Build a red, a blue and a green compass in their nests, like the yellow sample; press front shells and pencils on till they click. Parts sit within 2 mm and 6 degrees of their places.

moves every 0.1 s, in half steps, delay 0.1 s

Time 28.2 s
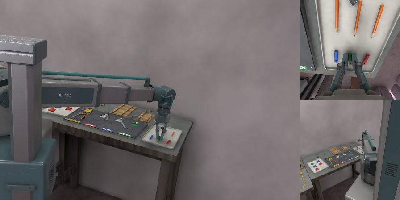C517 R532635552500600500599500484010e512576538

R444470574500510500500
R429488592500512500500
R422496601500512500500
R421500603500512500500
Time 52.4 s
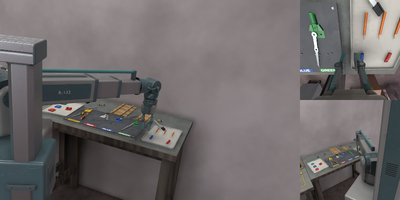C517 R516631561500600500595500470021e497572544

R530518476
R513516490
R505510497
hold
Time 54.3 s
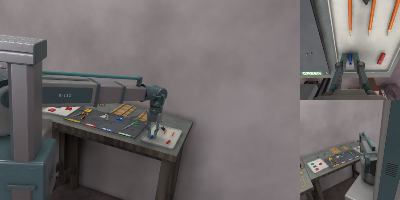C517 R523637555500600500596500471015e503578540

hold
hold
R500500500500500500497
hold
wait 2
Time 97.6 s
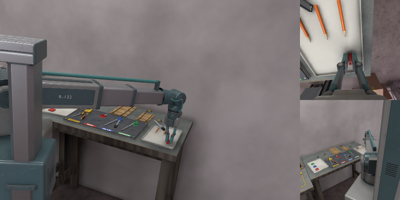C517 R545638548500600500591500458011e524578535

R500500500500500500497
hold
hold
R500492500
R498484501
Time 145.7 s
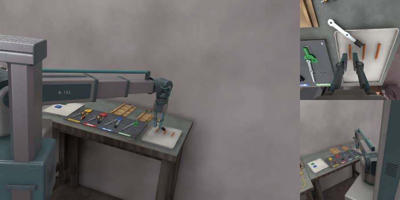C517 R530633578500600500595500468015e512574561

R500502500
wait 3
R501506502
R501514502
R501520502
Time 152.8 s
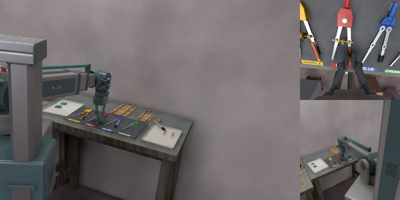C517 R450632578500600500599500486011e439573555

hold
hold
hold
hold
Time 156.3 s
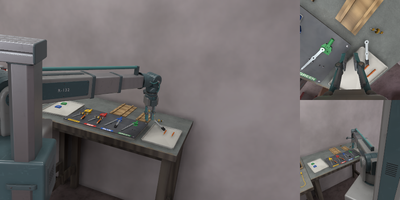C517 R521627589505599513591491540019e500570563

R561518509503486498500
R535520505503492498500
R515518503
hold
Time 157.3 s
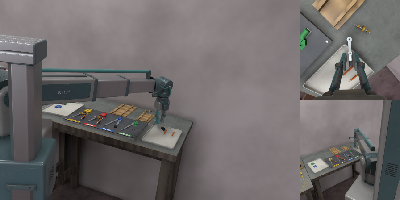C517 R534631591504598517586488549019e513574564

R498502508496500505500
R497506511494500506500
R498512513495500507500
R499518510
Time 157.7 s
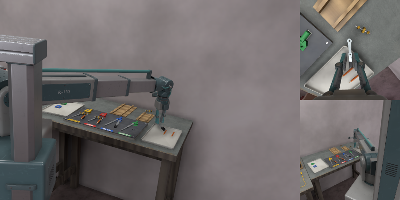C517 R533632592502599514586491550019e514574566

R500522507
R499520503
R499516503
hold
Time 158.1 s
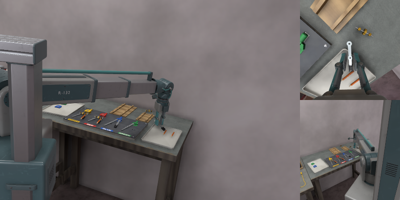C517 R533635593500599513587493550019e515576569

hold
hold
R500500500500498500490
hold
hold
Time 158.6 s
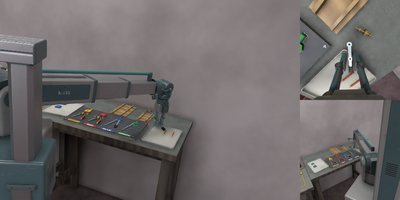C517 R533636594500599513586493550019e515577569

hold
hold
R500500500500500500497
R500500500500500500497
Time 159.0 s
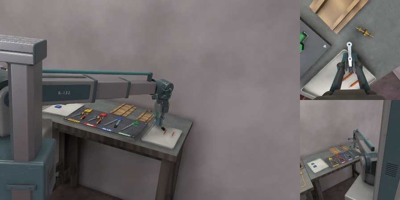C517 R533636594500599513586493550011e515577569

R500500500500500500497
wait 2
R500494500
R499486498500502500500
R488472491497508499500
R471464482496516500500
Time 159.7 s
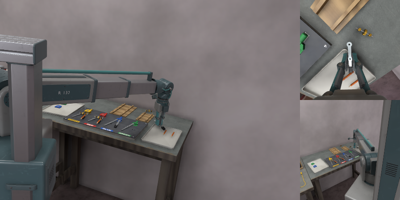C517 R533634593500599513586493550010e515577569

R451470471494528501500
R434482462494536501500
R425492458492542502500
R421496455492544502500
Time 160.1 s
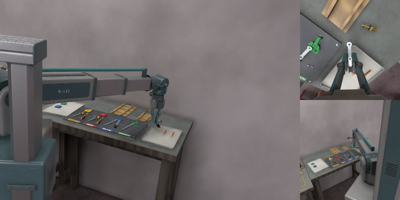C517 R525630588502599510593495535010e508572566

R422498453490544503500
R422500453490544503500
R424500456492542502500
R428502459493540504500
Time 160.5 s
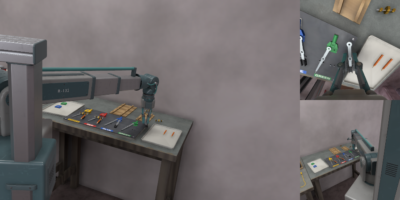C517 R511630581502600504599498510010e495571561

R438504464493534504500
R448510470495528503500
R463516480497520502500
R479518487497512502500
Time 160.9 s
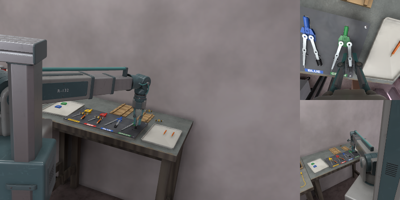C517 R501631575501600501600499490010e484572556

R490516494499506503500
hold
hold
R500502500
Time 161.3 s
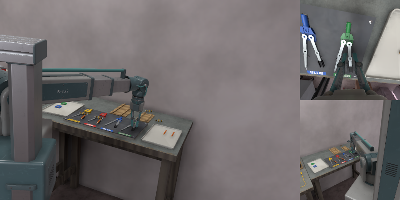C517 R499633574500600500599500486010e482574555

hold
hold
hold
R502502499500500507500
R502502499501500513500
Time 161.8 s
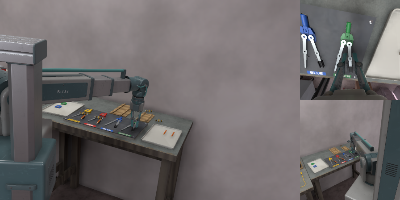C517 R499633574500600500599500486010e482574555

R503504501
hold
R500504500499500503500
R499506498
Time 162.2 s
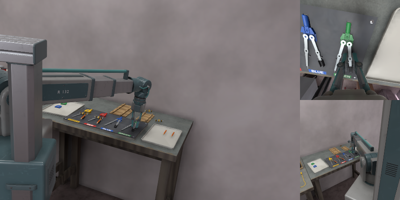C517 R499634574494600500599506486010e486575555

R500508500
R500508500
R500508500
hold
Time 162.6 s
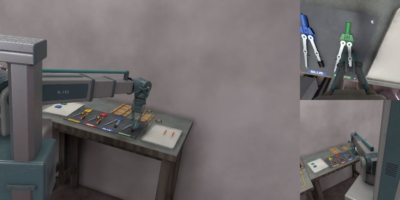C517 R499635574493600500599507486010e486576555

R500504500
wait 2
R500502500500500500507
R500500500
hold
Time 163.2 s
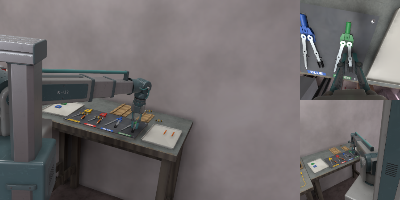C517 R499635574493600500599507486011e486576555

hold
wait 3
R500492500
R501482502500502500500
R503470517500510500500
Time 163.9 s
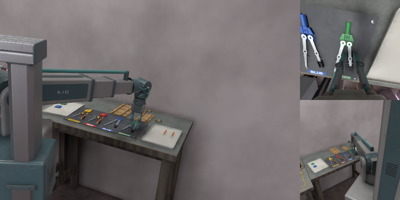C517 R499635574493600500599507486018e486576555

R509462539501520502500
R514470573501538502500
R521482601502552503500
R525494619502562503500
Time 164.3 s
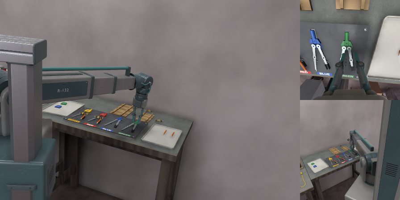C517 R501629581493600501596507472018e488571560

R527498627503566505500
R527500627502568503500
R527500627504568502500
R527500627504568502500
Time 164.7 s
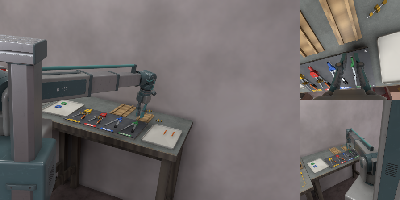C517 R505629602492600505578510438018e493571578

R527500627505568504500
R527500627505568501500
R527500627505568501500
R524500622505566501500
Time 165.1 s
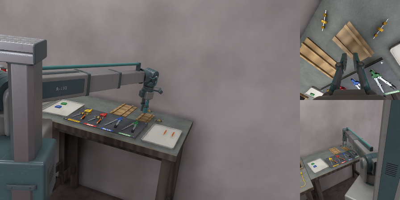C517 R510629624494599510548512413018e498571596

R524502613505562501500
R522508594504552500500
R516516576504542500500
R510522550503526501500
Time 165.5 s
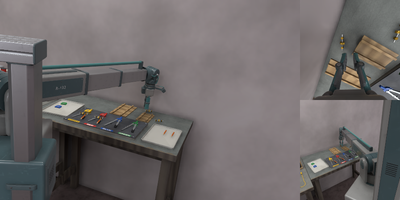C517 R514630643498599514515515402018e501572612

R506522527502514499500
R503518510500506500500
hold
R501506502
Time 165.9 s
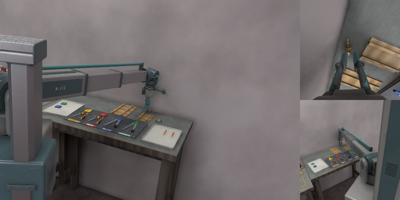C517 R515633648499599515506515401018e502575618

hold
hold
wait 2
R500504504
R501510509500498500500
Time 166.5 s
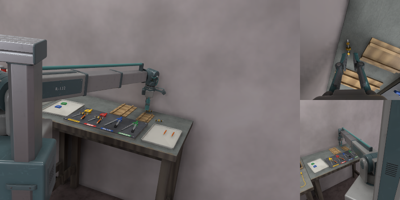C517 R515633648499599515506515401018e502576618

R501518509
R500522507
R500522504500498500500
R500518504
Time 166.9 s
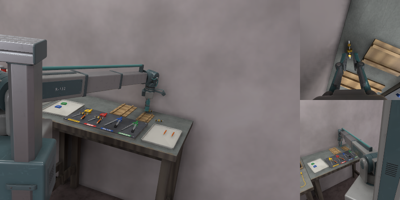C517 R515636649499599515507515401018e502578620

hold
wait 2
R500500500500500500489
hold
hold
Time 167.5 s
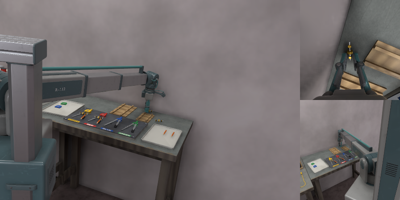C517 R515638650499599515508515401018e502580620

hold
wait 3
R500500500500500500497
hold
hold
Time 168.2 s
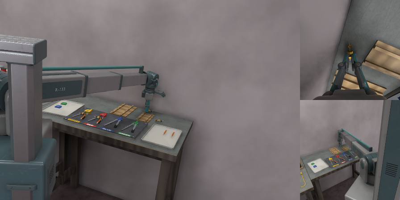C517 R515638650499599515508515401007e502580620

hold
hold
hold
R500492500
R499482498
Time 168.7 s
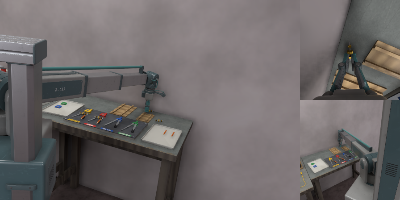C517 R515638650499599515508515401006e502580620

R495460491500502500500
R485444478500504500500
R463446448497510499500
R440462417495514499500
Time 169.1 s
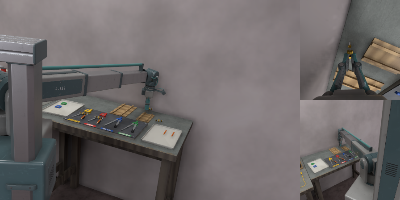C517 R514633648499599515507515401006e501575619

R424480396493518500500
R418492386493520500500
R417500384491520501500
R417502384491520501500
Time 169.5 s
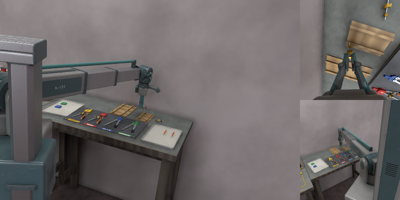C517 R503628633501599512497512401006e489570605

R417502384492520502500
R417500384492520502500
R417500384492520502500
R415500385492520502500
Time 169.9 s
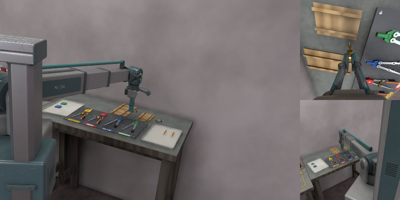C517 R489628613501600507485508401006e475570587

R417500389492520502500
R422500393492518502500
R433504407492516502500
R446512423494512501500
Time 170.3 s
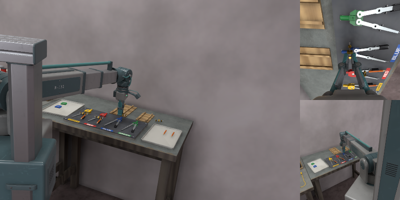C517 R475628594501600503474503404006e462570571

R464518449496508500500
R479522471498506501500
R491518489
R497514495
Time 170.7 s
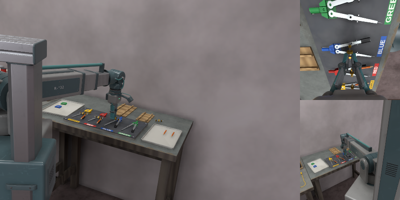C517 R467630583501600500468501405006e454572561

R499506498498500501500
hold
hold
hold
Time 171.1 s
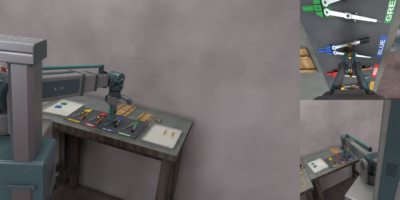C517 R467632583500600500468500405006e454573561

hold
R500502500503496501500
R500504500505494501500
R500506500
R500506500503496501500
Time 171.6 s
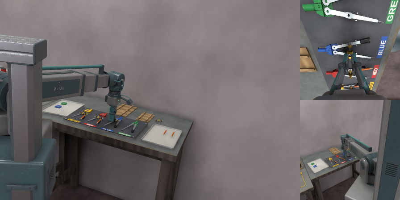C517 R467633583499600501470501405006e455574561

R500506500
R500506500
R500506500
R500506500
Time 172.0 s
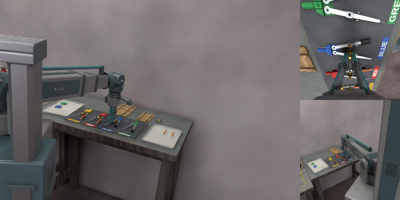C517 R467634583499600502471502404006e455574560

R500506500
hold
hold
R500500500500500500509
hold
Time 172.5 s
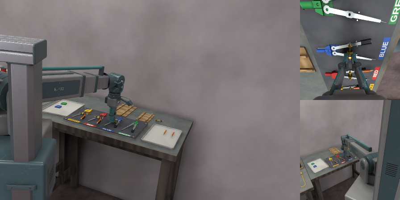C517 R467634583499600502471502404006e455575560

hold
hold
hold
hold
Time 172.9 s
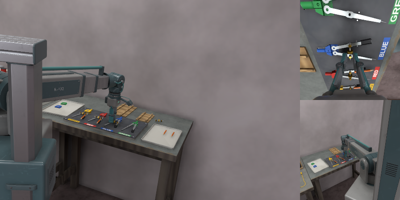C517 R467634583499600502471502404015e455575560

hold
R500492500
R497482502500498500500
R480470509500490500500
R458464520500478500531
R423470535500460500500
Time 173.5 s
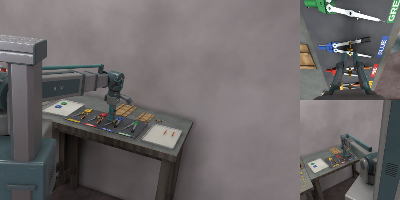C517 R465631583499600502474502404015e454573560

R396484548500444500500
R380494556499434498500
R373498560499432498500
R372500558500430500500
